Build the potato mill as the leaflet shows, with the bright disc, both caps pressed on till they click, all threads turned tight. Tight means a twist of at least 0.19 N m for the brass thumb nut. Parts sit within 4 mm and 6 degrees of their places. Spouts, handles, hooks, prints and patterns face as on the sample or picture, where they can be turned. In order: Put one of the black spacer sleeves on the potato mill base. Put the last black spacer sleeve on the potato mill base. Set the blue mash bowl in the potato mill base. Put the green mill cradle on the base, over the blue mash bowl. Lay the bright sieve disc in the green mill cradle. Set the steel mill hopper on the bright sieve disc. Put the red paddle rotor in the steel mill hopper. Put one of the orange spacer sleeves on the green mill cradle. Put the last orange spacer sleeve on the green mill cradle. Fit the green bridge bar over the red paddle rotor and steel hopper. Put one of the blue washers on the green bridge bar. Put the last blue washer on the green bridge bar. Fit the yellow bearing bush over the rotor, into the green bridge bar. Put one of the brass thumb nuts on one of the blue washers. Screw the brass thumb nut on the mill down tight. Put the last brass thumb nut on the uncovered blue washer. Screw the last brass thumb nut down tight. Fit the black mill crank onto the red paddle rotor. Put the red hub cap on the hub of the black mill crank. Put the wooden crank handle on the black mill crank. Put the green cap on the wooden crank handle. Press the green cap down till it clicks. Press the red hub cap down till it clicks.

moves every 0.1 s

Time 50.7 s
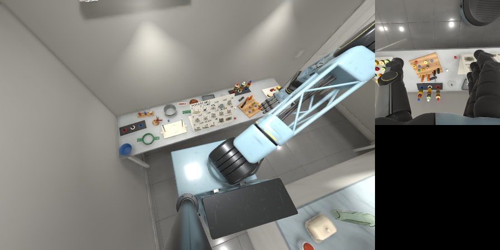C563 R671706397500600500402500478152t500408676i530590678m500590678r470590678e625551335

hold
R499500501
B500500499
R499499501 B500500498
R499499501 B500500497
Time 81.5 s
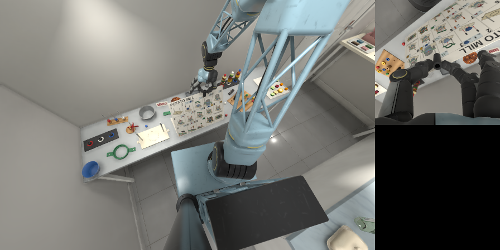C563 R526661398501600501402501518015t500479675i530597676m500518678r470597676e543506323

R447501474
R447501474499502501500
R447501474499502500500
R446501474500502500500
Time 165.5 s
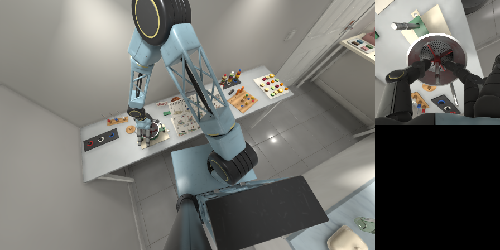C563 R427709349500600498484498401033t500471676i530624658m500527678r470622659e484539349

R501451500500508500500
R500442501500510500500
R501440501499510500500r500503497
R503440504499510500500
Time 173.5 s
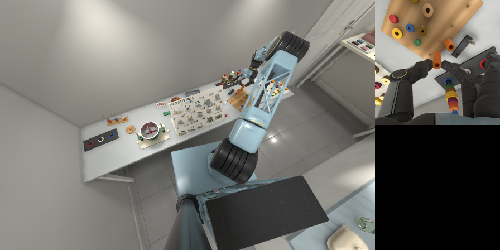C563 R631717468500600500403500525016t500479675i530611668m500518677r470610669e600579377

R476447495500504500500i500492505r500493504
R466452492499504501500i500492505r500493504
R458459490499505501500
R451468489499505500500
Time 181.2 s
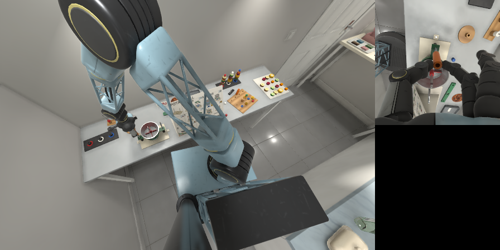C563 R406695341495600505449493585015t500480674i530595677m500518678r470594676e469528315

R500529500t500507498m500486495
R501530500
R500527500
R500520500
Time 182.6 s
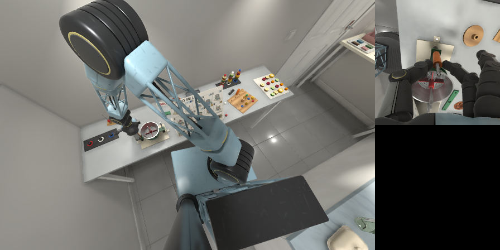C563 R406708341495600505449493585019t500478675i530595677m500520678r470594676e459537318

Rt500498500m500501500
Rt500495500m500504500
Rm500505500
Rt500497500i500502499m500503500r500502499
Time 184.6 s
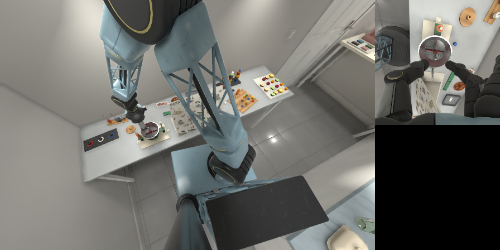C563 R426678348495600505450493586037t500469676i530624657m500529678r470624657e487516315

R554485521
R556491522499501499500
R556494522
R555495522
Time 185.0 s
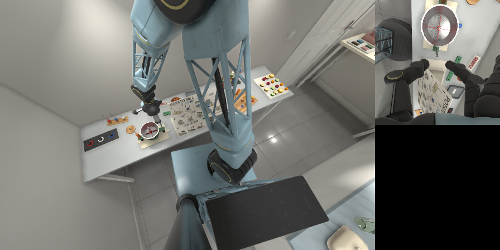C563 R448675357495600504450494586037t500469676i530624657m500529678r470624657e502510316

R555495521500501499500
R555495521
R556495522500501499500
R556495522
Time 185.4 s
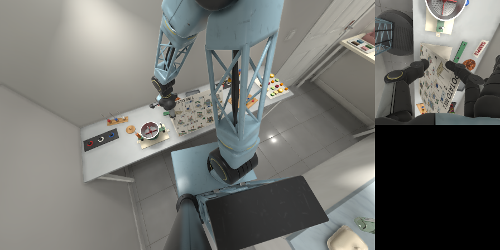C563 R470673366496600504451494587037t500469676i530624657m500529678r470624657e514507317

R555495522499501499500
R555496522
R554496523500501499500
R554495523500501499500
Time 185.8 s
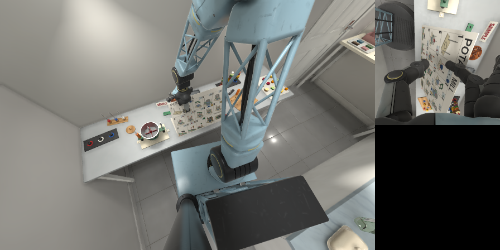C563 R492671374496600503452495588037t500469676i530624657m500529678r470624657e525505317

R554495523500501499500
R554495525500501499500
R553496527500501499500
R552495529500501499500
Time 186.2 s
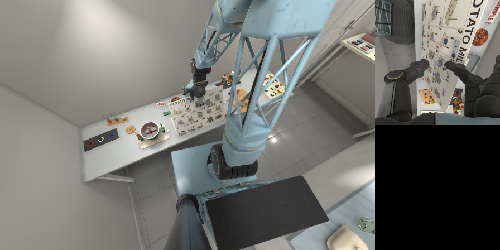C563 R514669385496600503453496588037t500469676i530624657m500529678r470624657e534505319

R552495530
R551495531500501499500
R550496532
R549496533500501499500
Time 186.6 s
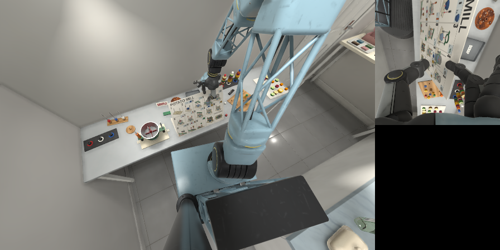C563 R535667397497600503454496589037t500469676i530624657m500529678r470624657e542506324

R548496534500501499500
R548495535500501499500
R548496535500501499500
R548496536500501499500
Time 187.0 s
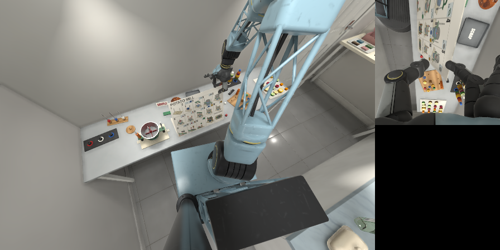C563 R554665411497600502455497589037t500469676i530624657m500529678r470624657e549510331

R547496536
R547496536500501499500
R547495535
R547495535
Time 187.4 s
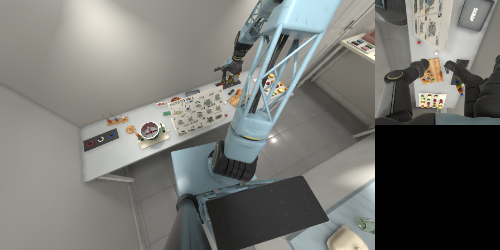C563 R573664425498600501456498590037t500469676i530624657m500529678r470624657e557516340

R548496536
R548496536500501499500
R547496536
R547498536
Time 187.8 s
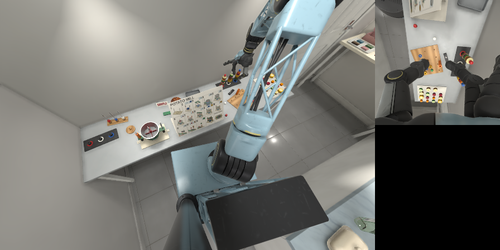C563 R590662438498600500456499590037t500469676i530624657m500529678r470624657e565523349

R547501535501501499500
R547508535
R545516533
R540528530500501500500
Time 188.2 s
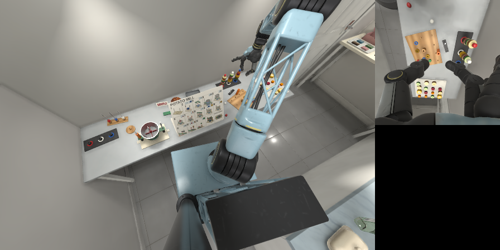C563 R611666453499600500457499590037t500469676i530624657m500529678r470624657e575535359

R534539526
R525548519500501499500
R517554513
R509557507
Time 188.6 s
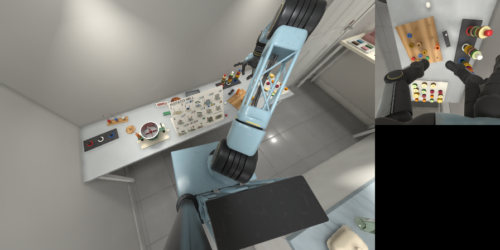C563 R621685460499600499458500591037t500469676i530624657m500529678r470624657e583552370

R505559503501501499500
R501559501
R499556499
R498545499
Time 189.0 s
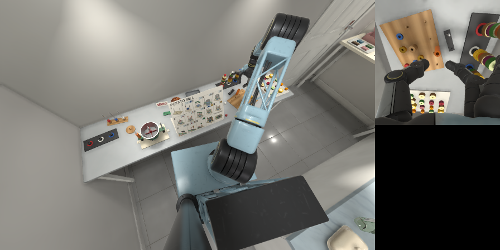C563 R622708461499600500459500591037t500469676i530624657m500529678r470624657e586565377

R499531499
R500516500
hold
hold
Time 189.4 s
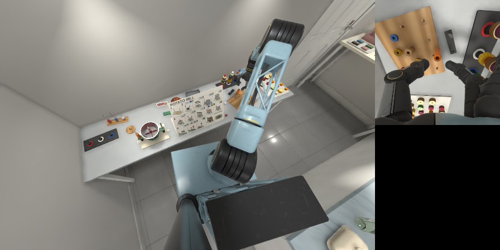C563 R622714461500600500459500591037t500469676i530624657m500529678r470624657e587570380

R499499499500501500500
hold
hold
R500510500
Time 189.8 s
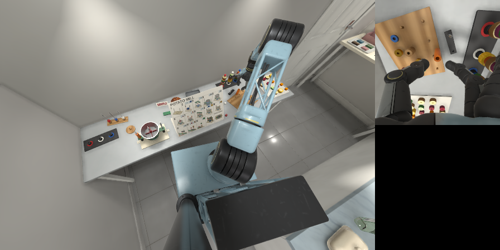C563 R621714461500600500460500592037t500469676i530624657m500529678r470624657e587570380

R500520500
R500526500
R500522501
R500514499
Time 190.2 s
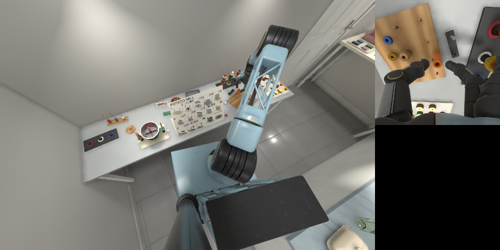C563 R621724461500600500460500592037t500469676i530624657m500529678r470624657e588576382

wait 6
R499500500
hold
hold
hold
Rt500504500m500496500
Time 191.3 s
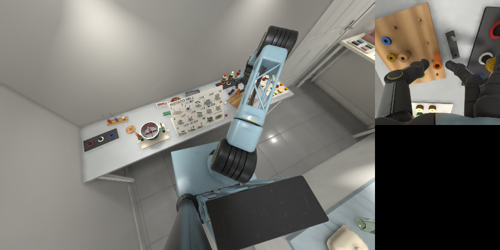C563 R621724461500600500460500592037t500469676i530624657m500529678r470624657e588577382

Rt500508500m500493500
Rt500511500m500490500
Rt500511500m500489500
Rt500503499i500499501m500495499r500499501
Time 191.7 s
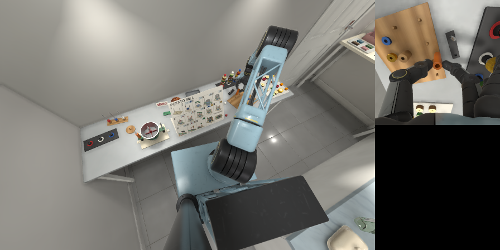C563 R621724461500600500460500592019t500478676i530624657m500520678r470624657e588577382

Rt500501500i500501500m500499500r500501500
Rt500504499i500499501m500495498r500499501
Rt500508497i500494505m500489496r500494505
Rt500511496i500491508m500485494r500491507
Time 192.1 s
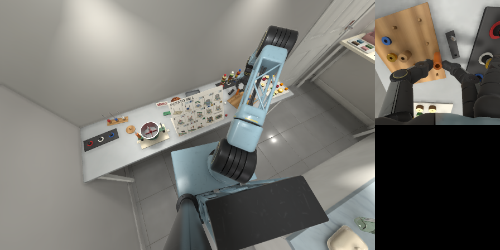C563 R621724461500600500460500592016t500479676i530619662m500519678r470619662e588577382

Ri500492507r500492507
R500495500i500494504m500485495r500494504
R500486500i500494504r500497502
R500473500i500495504r500496502
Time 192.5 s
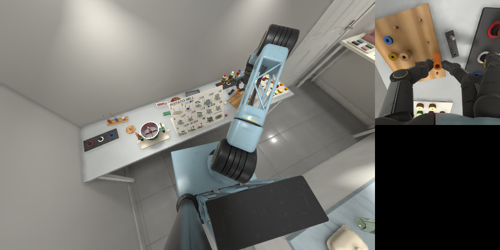C563 R621721461500600500460500592015t500480675i530610668m500518678r470610668e588575382

R498460499i500493505r500494504
R495450499r500493504
R490445499i500498501r500493504
R482445498i500502499r500496502
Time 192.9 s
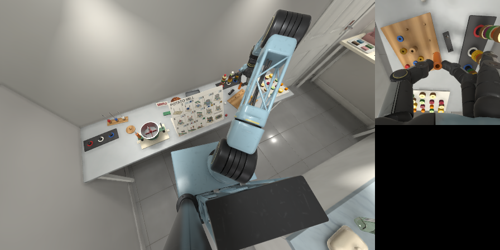C563 R619701461500600501460499592015t500480675i530604673m500518678r470603673e585563377

R475447497r500496502
R466452495r500496502
R460458493
R453465493r500497501
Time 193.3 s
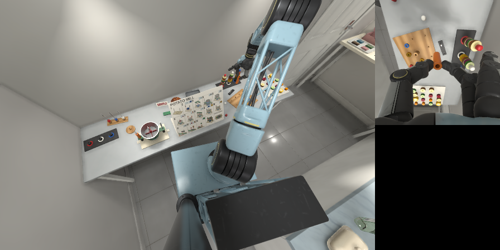C563 R605683458500600501460499592015t500480675i530606672m500518678r470599675e576548370

R449472492
R446479492r500497501
R444484491
R444486491
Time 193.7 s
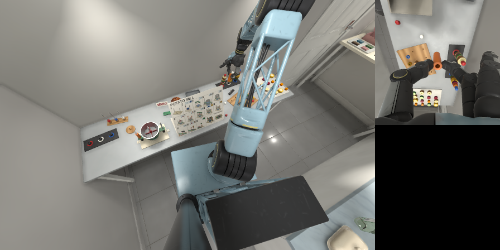C563 R586675455500600500460500592015t500480675i530606672m500518678r470596676e564537365

R443487491
R443487491
R443488490
R444487488
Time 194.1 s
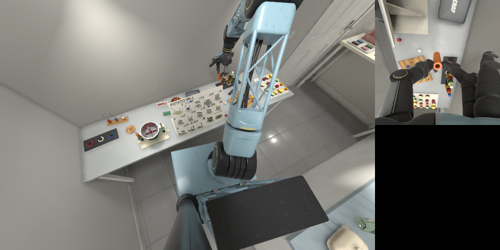C563 R560670451500600500460500592015t500480675i530606671m500518678r470596676e553531360

R445488485
R445487482
R446488479
R448488475
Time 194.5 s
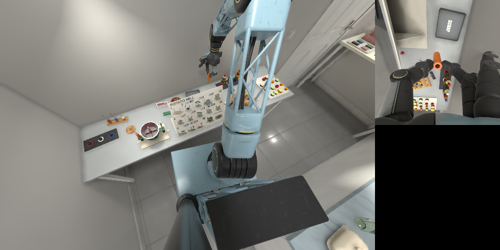C563 R538665444500600500460500592015t500480675i530606671m500518678r470596676e542524354

R450488472
R451489469
R453489467
R455490464
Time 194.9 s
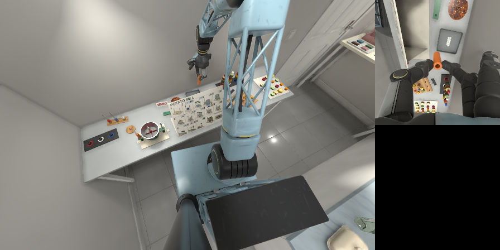C563 R519660431500600501460499592015t500480675i530606671m500518678r470596676e534518345

R457490461
R458490459
R459490458
R460490458
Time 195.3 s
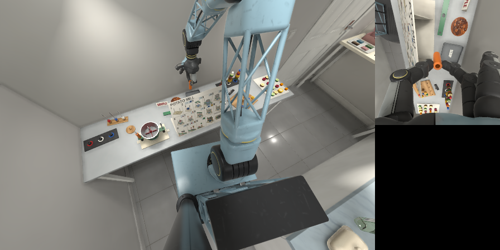C563 R504657417500600501460499592015t500480675i530606671m500518678r470596676e528511333

R460490458
R460490458
R460491458
R460491458
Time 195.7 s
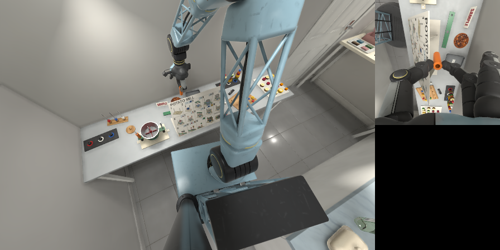C563 R487653400500600501460499592015t500480675i530606671m500518678r470596676e524507322

R460491458
R460491458
R460491458
R460494458
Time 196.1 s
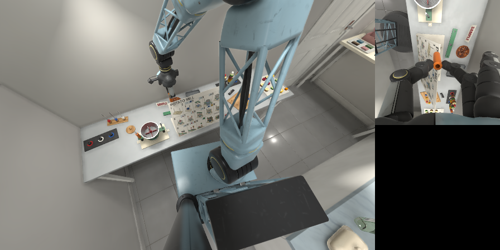C563 R469649381500600501460499592015t500480675i530606671m500518678r470596676e521504312

R460499458
R461508459
R462518461
R468530467
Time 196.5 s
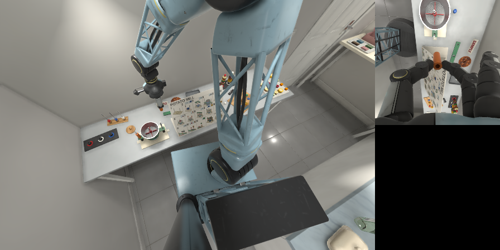C563 R453654365500600500460500592015t500480675i530606671m500518678r470596676e516504308

R477540475
R486541485
R494535493
R498523498
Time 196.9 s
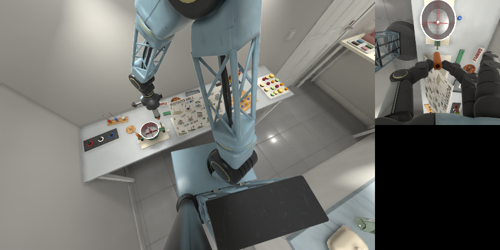C563 R448669359500600500460500592015t500480675i530606671m500518678r470596676e506508315

hold
hold
R501499500
hold
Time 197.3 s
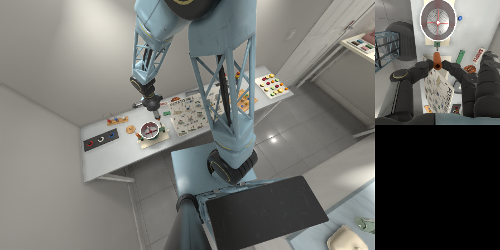C563 R448670359499600500460500592015t500480675i530606671m500518678r470596676e505509317

hold
hold
R500509499502500501500
R500520498504500502500
R500527498
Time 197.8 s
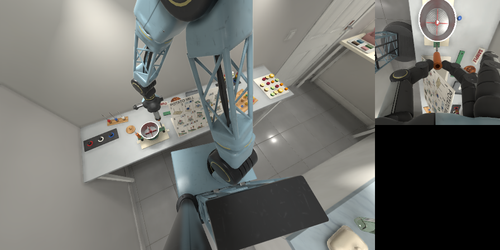C563 R448672359498600502460498592015t500480675i530606671m500518678r470596676e502510318

R500526499502500501500
R501521500
R501516500
R501516500
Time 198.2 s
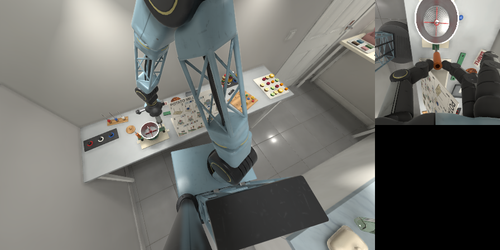C563 R448683359497600504460495591015t500480675i530606671m500518678r470596676e497514322

R500518500
R500518500t500508498m500485494r500499501
R500513500
R501507499
